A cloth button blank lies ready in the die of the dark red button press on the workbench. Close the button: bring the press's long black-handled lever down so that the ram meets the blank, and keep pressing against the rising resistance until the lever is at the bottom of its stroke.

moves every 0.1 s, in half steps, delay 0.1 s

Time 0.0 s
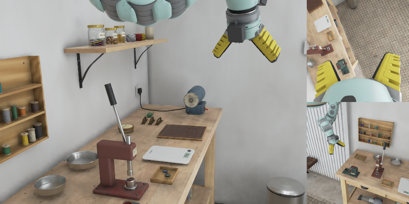C513 R553517438521589541584505445087e507485400

hold
R500500502
R503500507498496498500
R507500516497490493500
R512500529496482491500e511504527
R514500542495474487500e516506542
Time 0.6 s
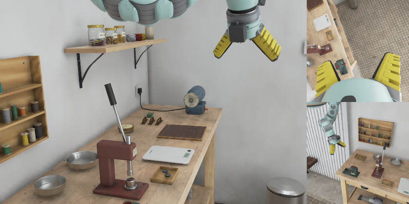C513 R554517442521589541588501452087e509485403

R515500554491468484500e516504550
R513500566489462482500e516502560
R508500581488454479500e514502572
R501500596486448477500e508500583
R488502608485442474500e499500594
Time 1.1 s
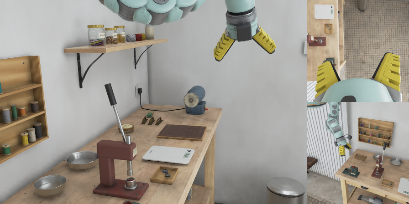C513 R557517459521589540597484484087e512486416

R474504617483434474500e489498604
R456504626479428473500e478494610
R438500632477422471500e465490613
R418498632477418471500e448488614
R398498628477414471500e431486610
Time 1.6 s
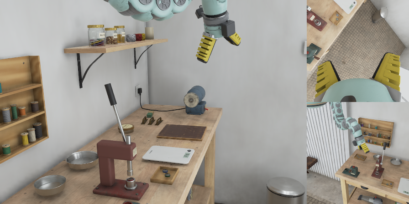C513 R543518496517592536573464558087e506484450

R383494623478410469500e418482602
R369488612476406469500e408476591
R358486598476406469500e396474579
R355482583478408467500e391474564
R355476569481412465500e390474549
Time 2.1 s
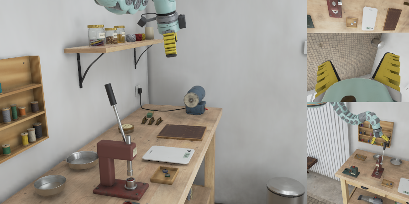C513 R507515524516594529491472595087e480478474

R359472553482418468500e393472535
R365472540486422469500e400474522
R378470530488430471500e408474512
R392472521489440473500
R410474512493448476500
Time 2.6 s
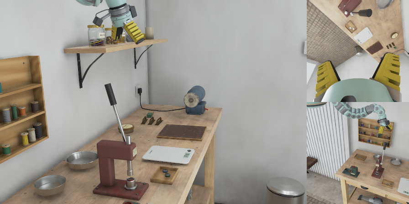C513 R475508534522593530430494571087e458472479

R427480506496458481500
R446484503497470487500
R467490501498482491500
R485496501
hold
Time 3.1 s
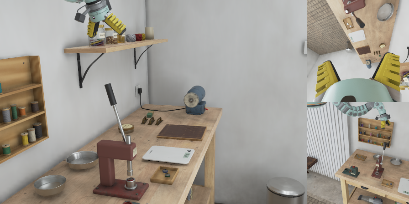C513 R459503536526590534412507547087e445469479

hold
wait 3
R500508500
R500518500
R500526498e503516496
R500536498e498530500
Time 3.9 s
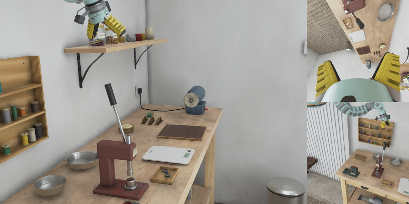C513 R459505536526590534412507548087e445470478

R500542500e500544502
R502542500500500500500e502548502
R500546500e502546502
R498548500e500546500
R500544500e500546500
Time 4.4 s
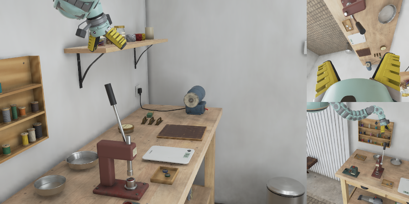C513 R460518536526591534412507548087e445483478

R498544500e500546500
R500544500e500546500
R500544500e500546500
R500534500e502536502
R500534500e498534500
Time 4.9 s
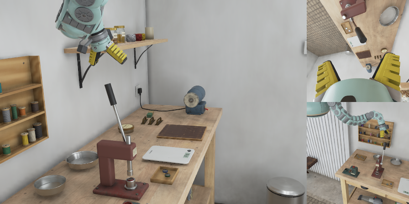C513 R459530536525591534412507548087e445495478

R500542500e500542500
R502546500e502544500
R502544500e502544500
R498544500e500546500
R498546500e500548500
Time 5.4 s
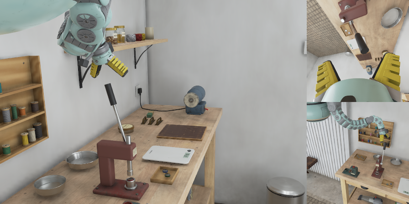C513 R460541536526591534412507548087e445506478

R498548500e500548500
R500546500e502544500
R500542500e500544500
R500536500e500542502
R502526500e500534502
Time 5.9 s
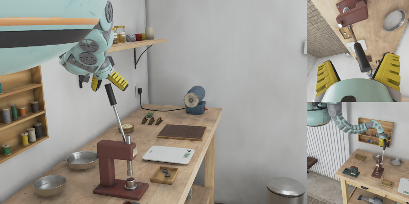C513 R459553536525591534412507548087e445516478

R500516500
hold
hold
hold
hold
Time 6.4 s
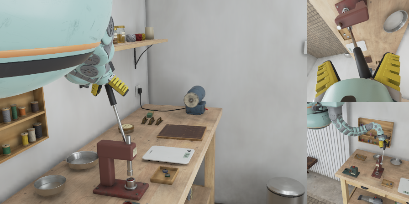C513 R459556536526591534412507548087e445521478

R500502500
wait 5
R500500500500500500460
R491500504500500500460
R484500507500500500460
R491500504500502500500
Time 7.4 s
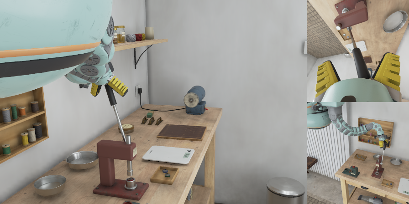C513 R458557536526591534412507548087e444520479

R502500498502504502500
R513498495503508505460
R522496490503514505461
R538492485505524507500
R551492480508530510500
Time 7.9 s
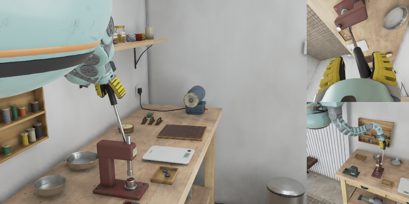C513 R461556535525591534417503555057e445521478

R557496479508534512500
R557500481508536512500
R555502481508534512500
R553504480508534512500
R553510480506534511500
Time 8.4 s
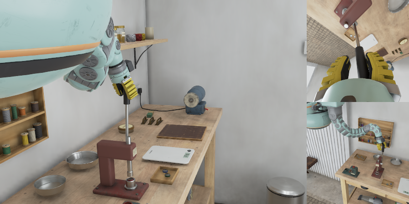C513 R475555530525591533438489578039e450523476

R551516478506534511500
R551524478508536512500
R550530477508536512500
R553536478508534512500
R559544481506534511500
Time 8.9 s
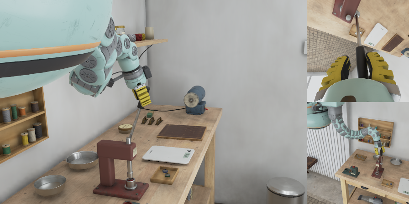C513 R490560525525591532468477592039e458527474

R565554483506534511500
R571558484508534512500
R577564483506532509500
R579570483506530509500
R577576483506526509500
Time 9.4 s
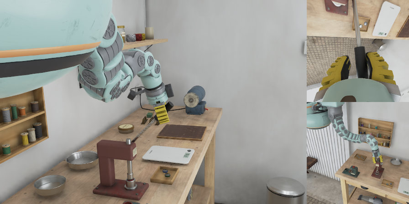C513 R511577520526592529504469595038e475535470

R571578484507524507500
R556570485505518505500
R542560486505512503500
R527546489504508503500
R518536491
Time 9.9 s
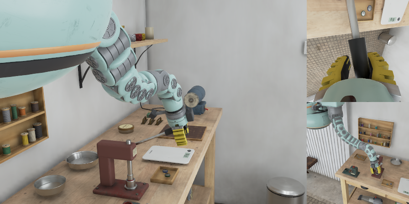C513 R524594517525593527519468593038e488539468

R511524494502502500500
R507518495
R503512495
hold
hold
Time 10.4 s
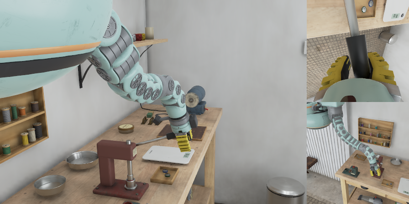C513 R526598517526593528521467592038e492540467

R502516492
R502522488
R503526486
R501526484
R501526484
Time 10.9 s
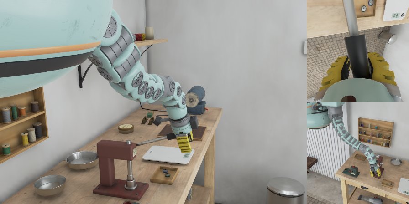C513 R527599517526592528520466592038e493540467

hold
hold
hold
R500526482
R500530480
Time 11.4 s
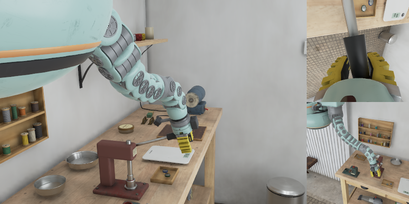C513 R527600517526592528520466592038e493540468

R500534478
R500534478
hold
hold
hold
R489498485497498504500e493496494
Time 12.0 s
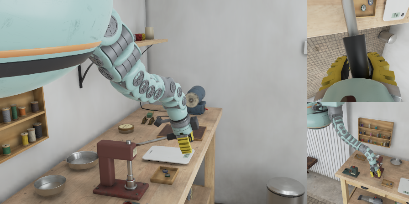C513 R528600517527592528520466592038e493541467

R477464493e472488498
R469442502500494500500
R463430511500488498500
R456424516499482496500
R445418519495476493500
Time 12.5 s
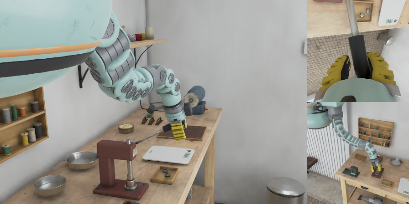C513 R519584518525592529513467594038e482536469

R437418520494472491500
R430422523494468489500
R428432522492466488500
R426440522490464488500
R426450522490464488500
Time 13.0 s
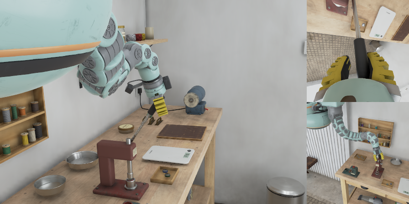C513 R501564524525592531482473595039e466528474

R427460518492466488500
R430470514492464488500
R432478511490464490500e454478503
R435484509490464490500e455478501
R437488510490464488500
